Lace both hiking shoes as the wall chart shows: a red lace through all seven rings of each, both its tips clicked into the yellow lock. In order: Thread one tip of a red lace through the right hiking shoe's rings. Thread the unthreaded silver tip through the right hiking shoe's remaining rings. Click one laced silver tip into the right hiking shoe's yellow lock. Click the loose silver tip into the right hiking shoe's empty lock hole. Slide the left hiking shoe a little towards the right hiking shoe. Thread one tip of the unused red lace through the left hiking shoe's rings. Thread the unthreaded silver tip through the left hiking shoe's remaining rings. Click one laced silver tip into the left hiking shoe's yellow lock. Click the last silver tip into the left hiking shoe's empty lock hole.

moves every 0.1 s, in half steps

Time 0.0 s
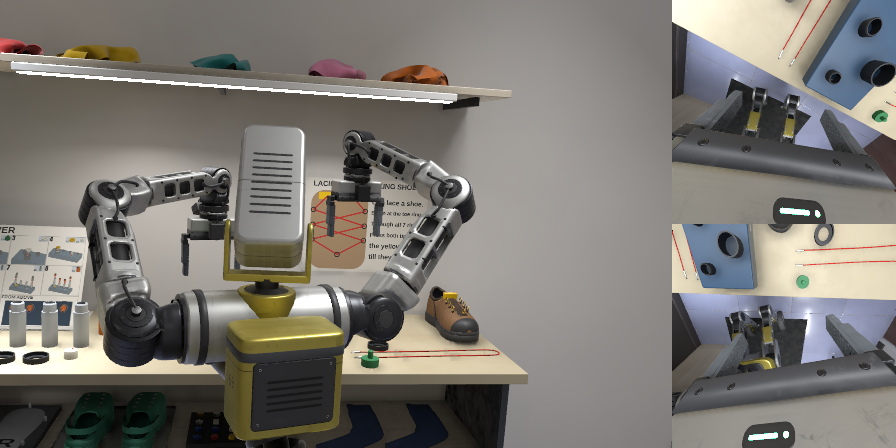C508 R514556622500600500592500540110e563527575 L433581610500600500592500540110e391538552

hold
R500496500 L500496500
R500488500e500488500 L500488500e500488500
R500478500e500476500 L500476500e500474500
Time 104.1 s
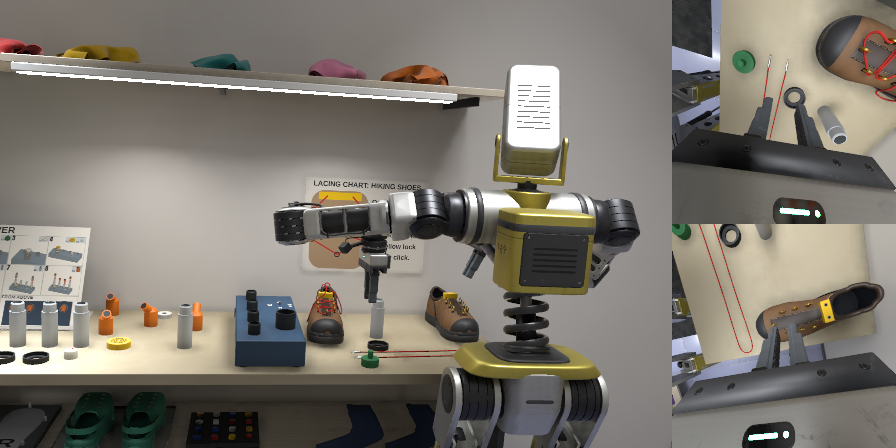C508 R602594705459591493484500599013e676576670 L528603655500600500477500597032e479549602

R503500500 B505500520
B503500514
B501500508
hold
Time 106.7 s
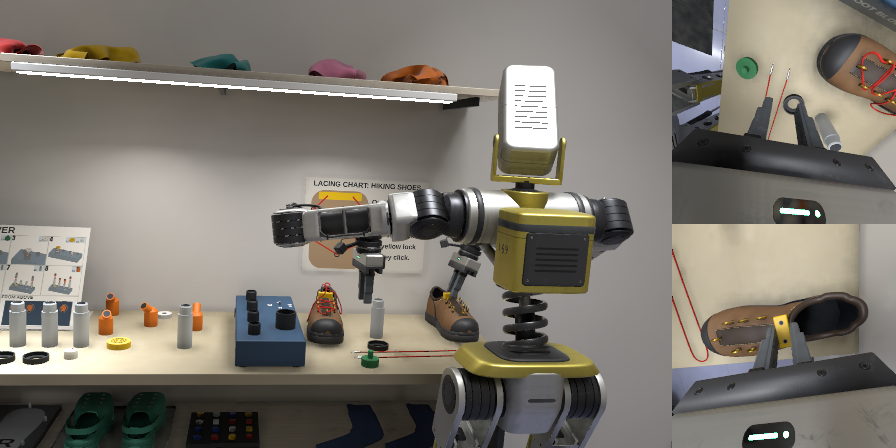C508 R597614724467594492476500597018e663574676 L525603652500600500473500596032e478549598

R492486499500512500500
R487486503500522500500
R485490504500530500500
R485492504498532501500
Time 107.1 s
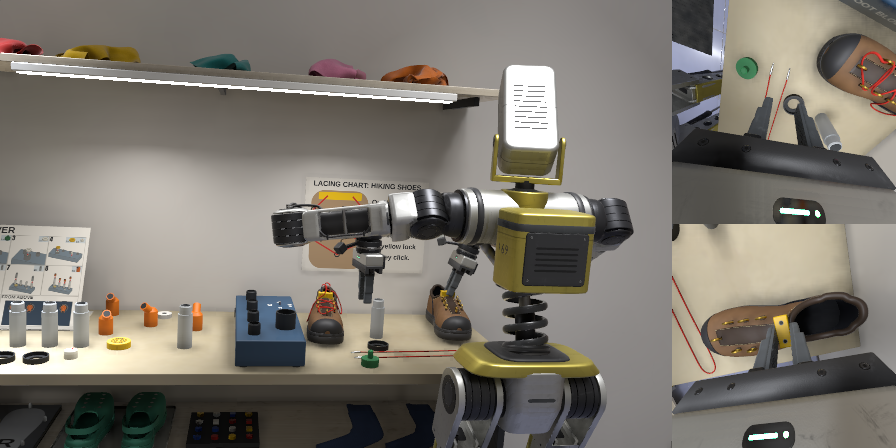C508 R594613724467594498493500600018e663575676 L525603652500600500473500596032e478549598

R483492504498532501500
R484496502498532501500
R487500503498530501500
R491504502498520501500
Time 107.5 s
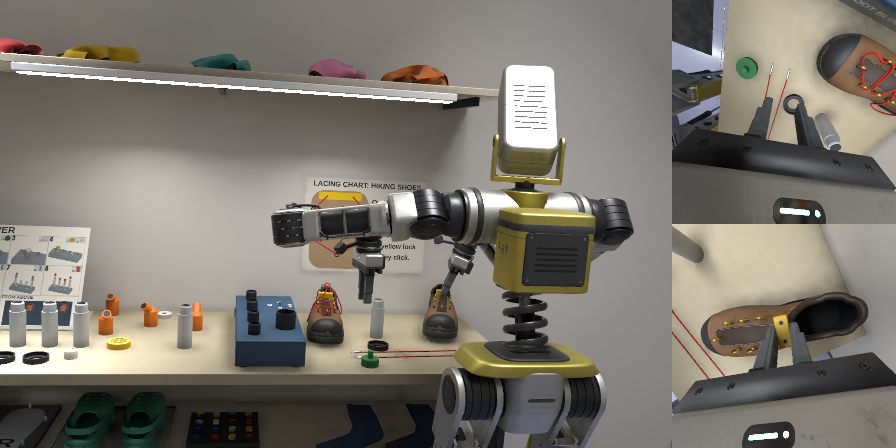C508 R591612725467594506517500598018e661576675 L525603652500600500473500596032e478549598

R493510501500508500511
R497508500500502500500
hold
hold
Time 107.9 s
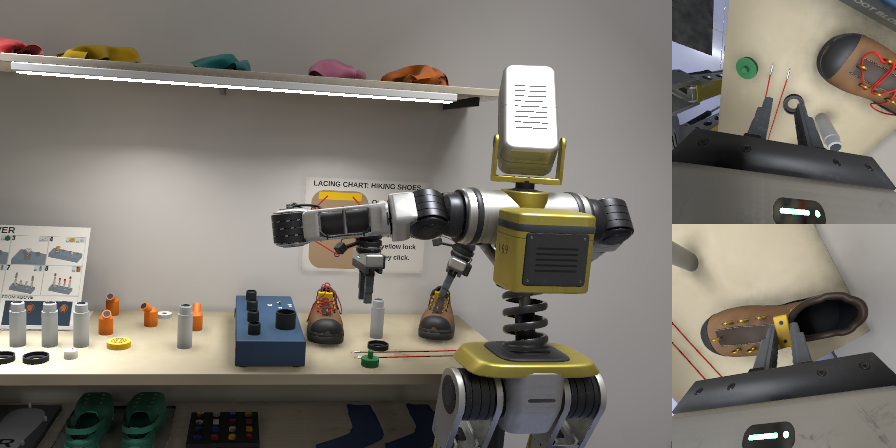C508 R590614725467594508521500598018e661577674 L526603652500600500473500596032e478549598

hold
hold
hold
hold
R500498500
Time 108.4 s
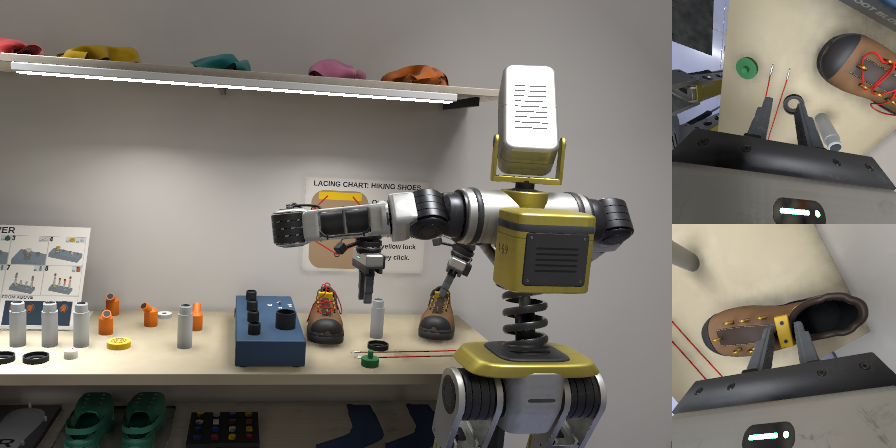C508 R590614725467594507521500598029e661577674 L525603652500600500473500596032e478549598

R502478499
R499456493
R492454471501500504500
R483464444502500509500
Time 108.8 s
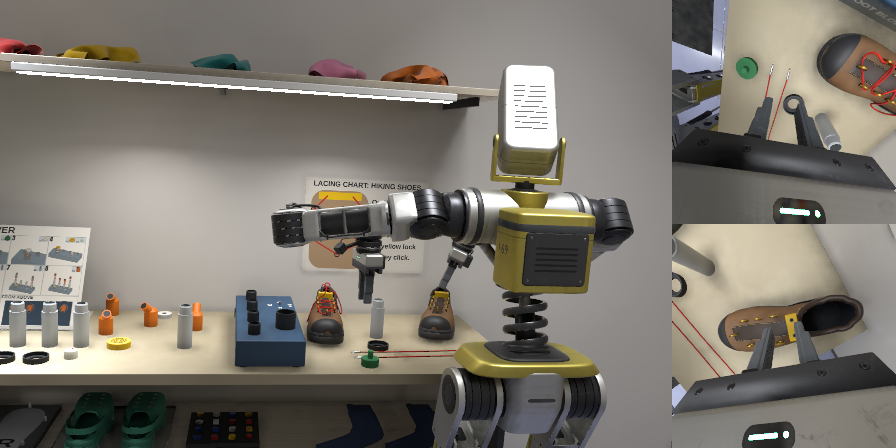C508 R589606721464593508521500598029e662576675 L525603652500600500473500596032e478549598

R480472427502500512500
R480474427502500512500
R487486454
R495496484
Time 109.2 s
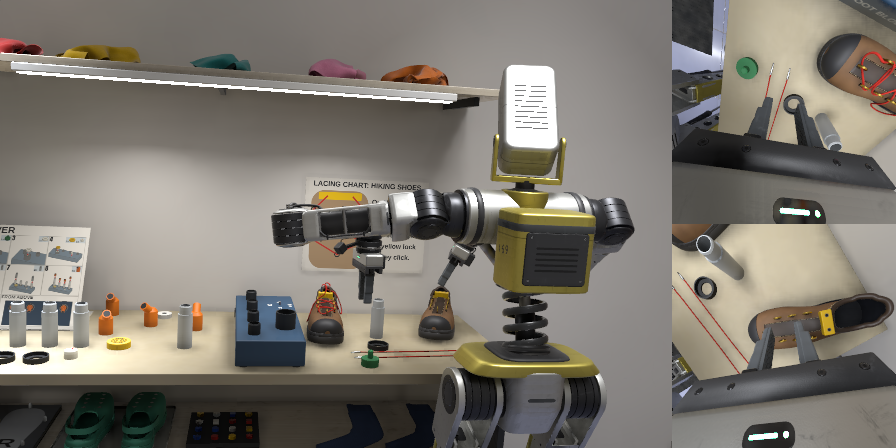C508 R585601708459591509521500598029e665581671 L525603652500600500473500596032e478549598

hold
R500500500
hold
hold
R500500500500498500484 L501532507500506500500
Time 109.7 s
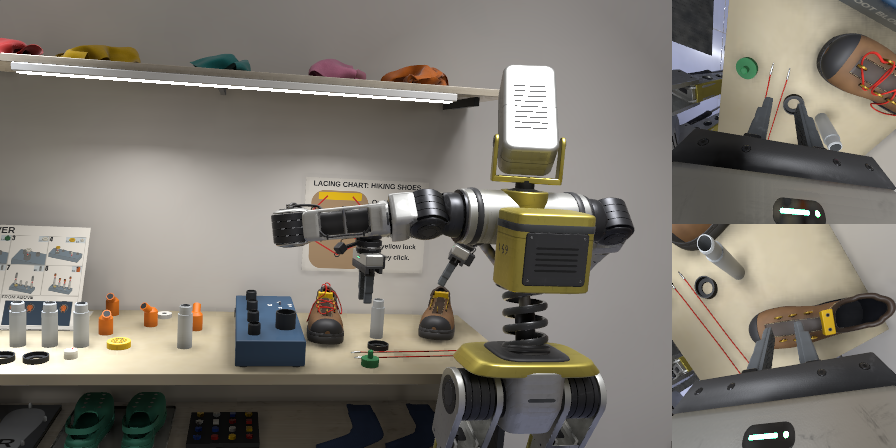C508 R585601708459591509521500598029e665581671 L525604653500600500473500596032e478549598

L503566513500512500500
R498502501 L502580509500510500500
L500582503
L500584500
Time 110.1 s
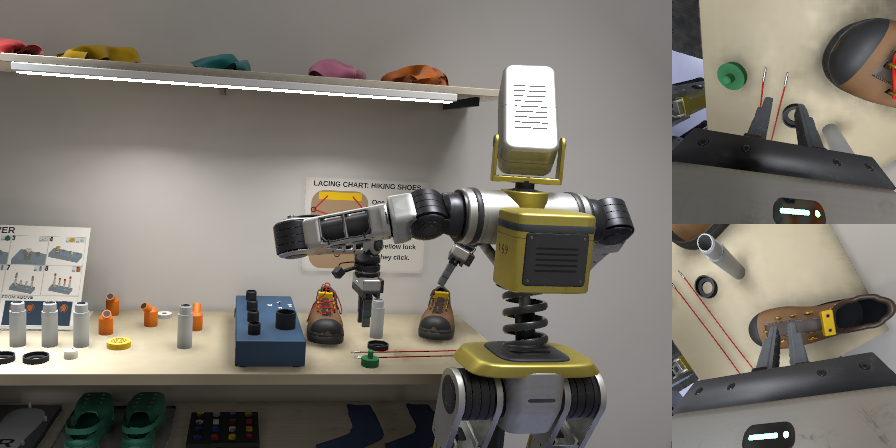C508 R585601708459591508520500598013e665581671 L526622654500600500479500598032e480556599

L500580500
L500550500
L500516500
hold
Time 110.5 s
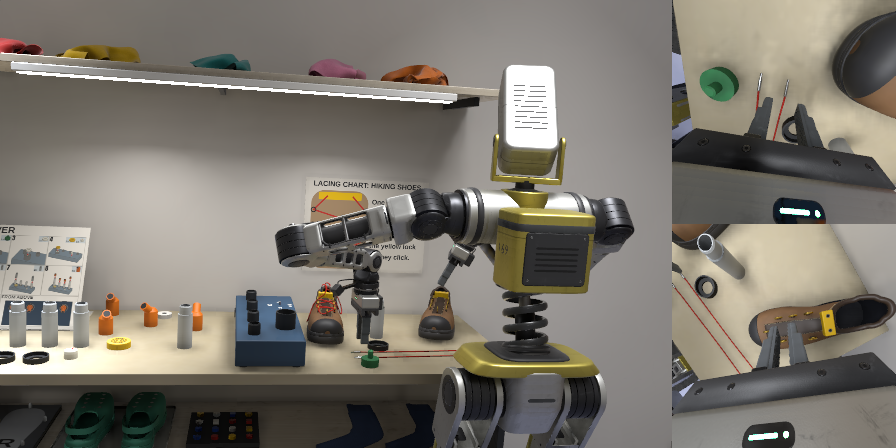C508 R585601708459591508520500598013e665581671 L526631654500600500478500598032e481560600

hold
hold
L498522501500490500485
L498544501500484500500
L498544501500488500500
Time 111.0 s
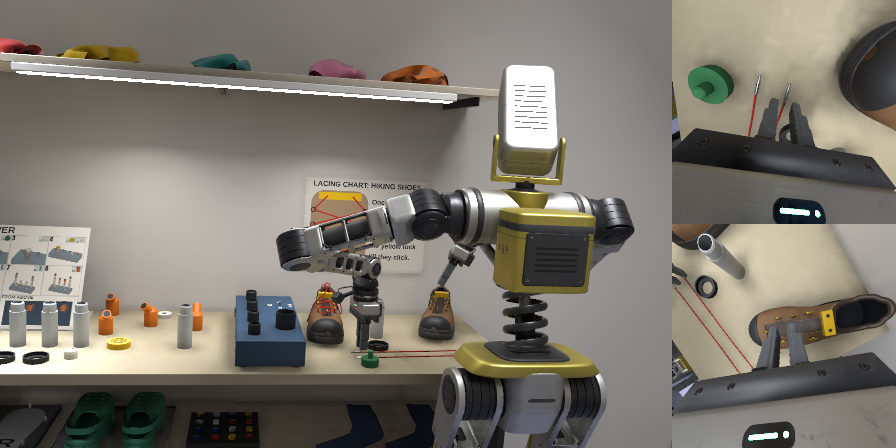C508 R585601708459591508520500598013e665581671 L526637654500600500471500596017e482562600

L500530500
L500514500
L500504500
L500504500500500500483
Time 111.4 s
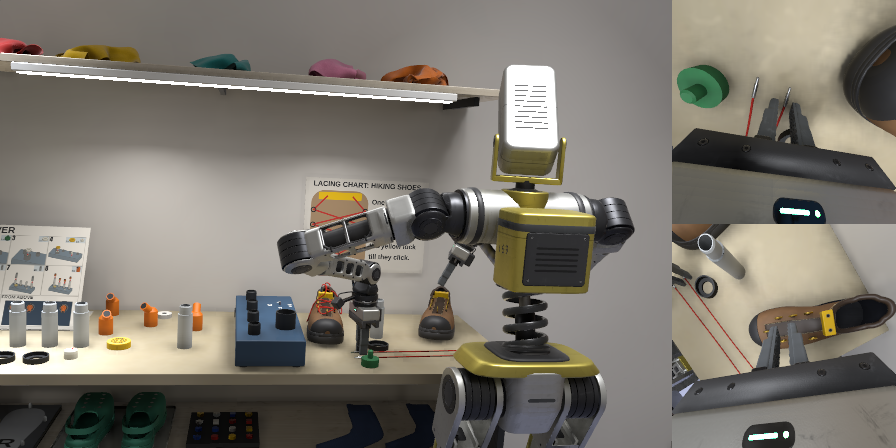C508 R585601708459591508520500598013e665581671 L526639654500600500470500595017e483564600

R500500500
hold
hold
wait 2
R502502499 L500476500
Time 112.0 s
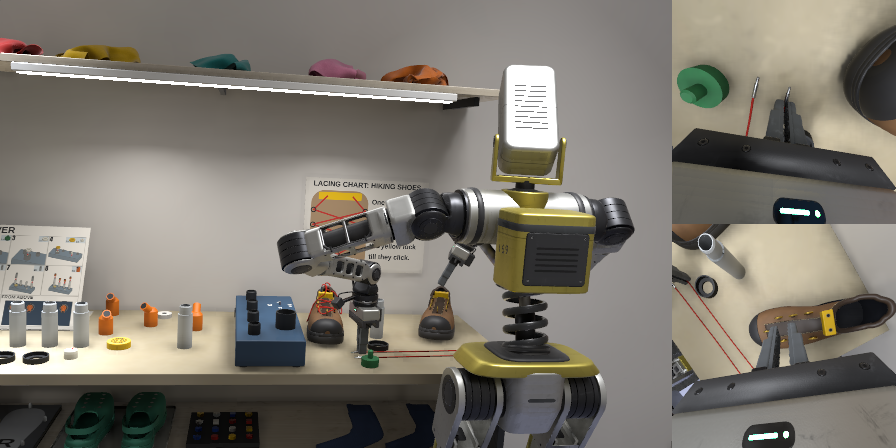C508 R585601708459591508520500598013e665581671 L526639654500600500470500596004e483564600

R502504496503500500500 L500448500
R503504495 L503440500500506500500
R503504495503500500500 L510452497498512501500
R502504496 L522470498498528501500
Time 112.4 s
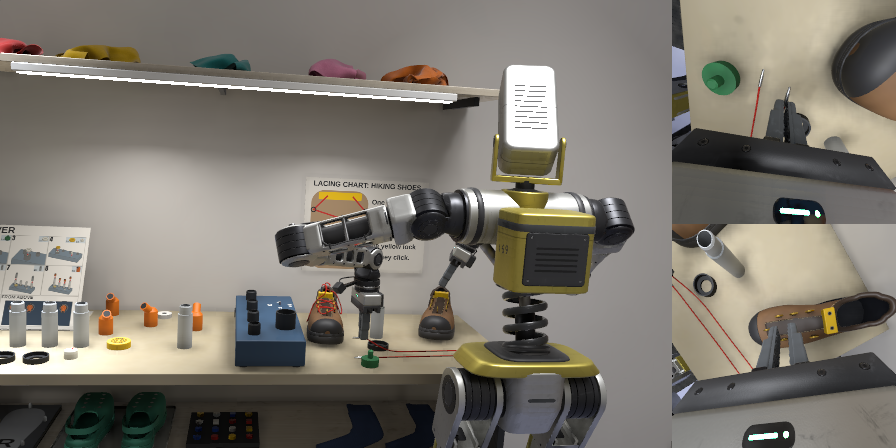C508 R586602707458590510520498598013e666582670 L527628654500600500474500597004e481560600

R502504496503500500500 L532488498497542502500
R502504496 L533498499497548502500
R502504493501500502500 L531500503498550501500e511514530
R502504493501500502500 L531500506497550502500e511514532
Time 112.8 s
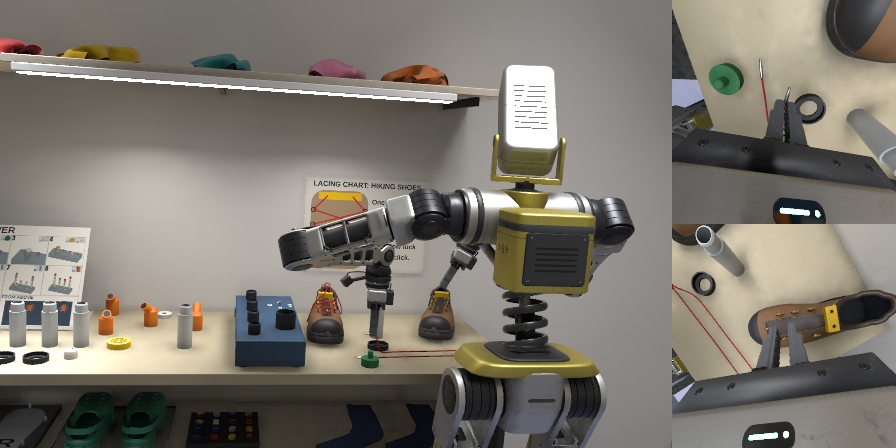C508 R586603706458590511520497598013e667584670 L533626654498600499509502600004e483563605

R502504496503500500500 L532500508498548504500
R502504496503500500500 L532500511500548503500
R503504495503500500500 L532500511498550501500
R503504495 L531500513498550504500
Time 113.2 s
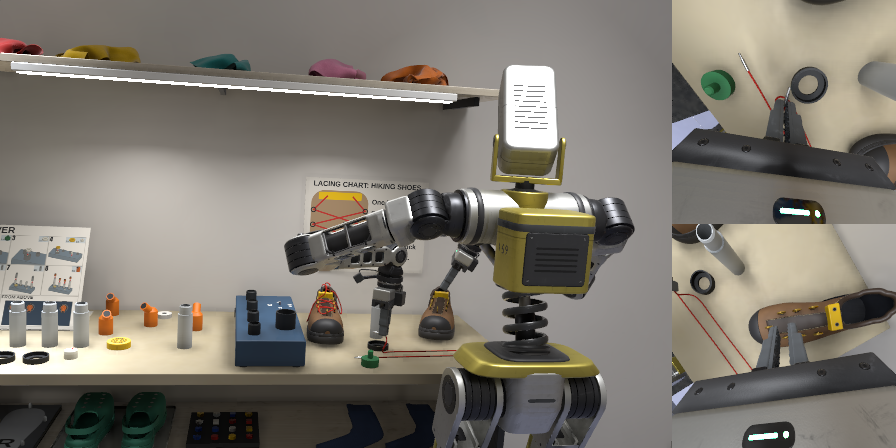C508 R587604705458590513520495598013e669585669 L540626656495600499546503589004e487567612

R503504495503500500500 L529500518500548503500
R502504496 L528500519500548503500
R502504496501498502500 L526500520500550503500
R502504496501498502500 L522500524501550504500
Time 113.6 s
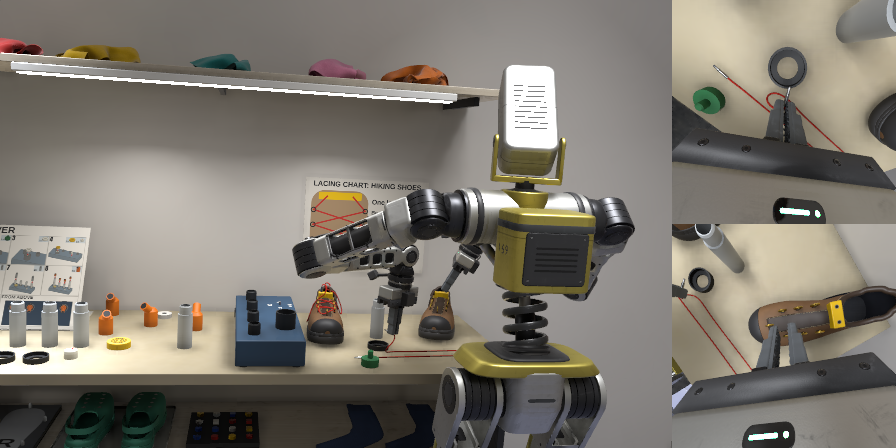C508 R587605704457589514520494598013e670585668 L547626661492600501576505565004e491570620

R503504495503500500500 L520500525501548504500
R503504495503500500500 L517500528501548502500
R503504495503500500500 L514500530501550502500e511490527
R503504495503500500500 L512500531501550504500
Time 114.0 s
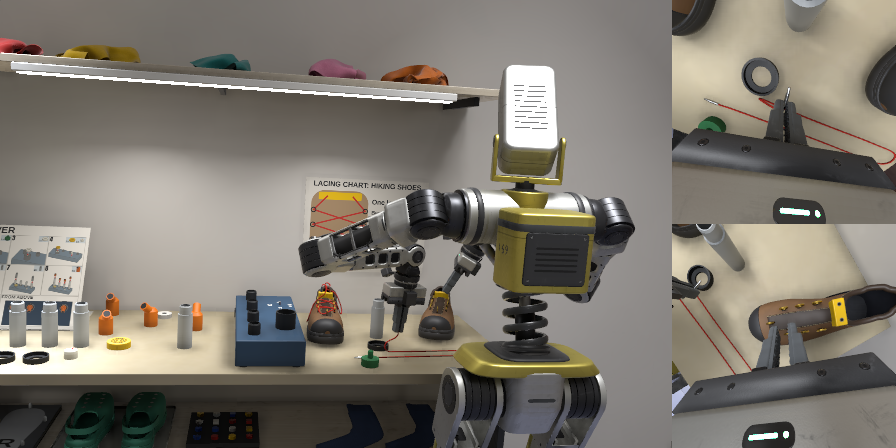C508 R588606703457589516520492598013e672586666 L550626666491600504593507537004e494570626

R502504496 L511500532502548503500
R502504496501500502500 L509500534501548502500
R502504493503500500500 L506500533501550502500
R502504493503500500500 L506498533504550502500
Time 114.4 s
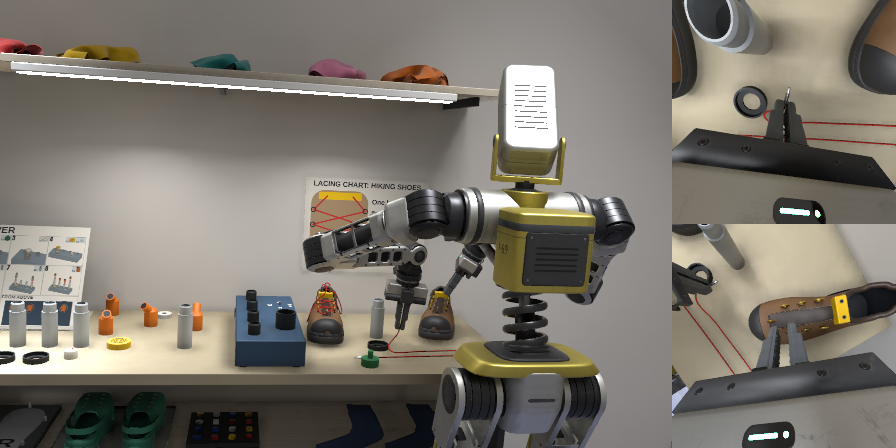C508 R589606702456588517520491598013e673587665 L552626673491599508600509500004e496569631

R502504496503500500500 L506498533504550502500
R502504496 L506498533504550502500
R503504495501500502500 L506500533503548500500
R503504495503500500500 L509498534503548500500
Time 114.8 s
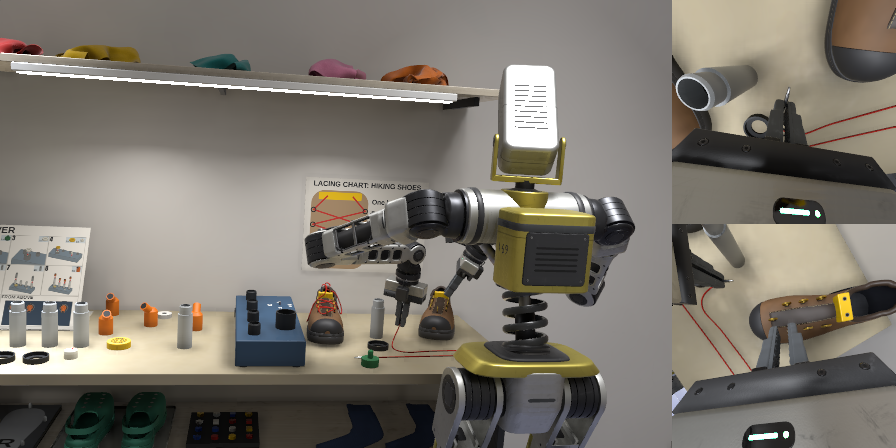C508 R589607700456588519520489597013e674588664 L554626682495599514591511459004e497567633

R503504495503500500500 L511496532504550502500
R502504496 L511494532504550502500
R502504496503500500500 L511494530503550500500e502482516
R502504496 L514492530503550500500
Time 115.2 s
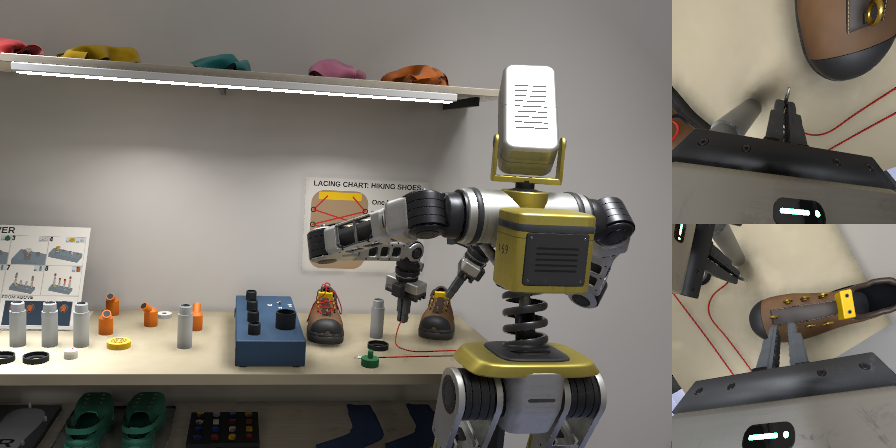C508 R590608700455587520520487597013e675589663 L556625688500598518572512432004e498564637

R502504496501500502500 L514486530504548499500
R502502496502500503500 L515484529503548498500
R502502496503500500500 L518482526503550498500
R502504496503500500500 L522480521504550499500
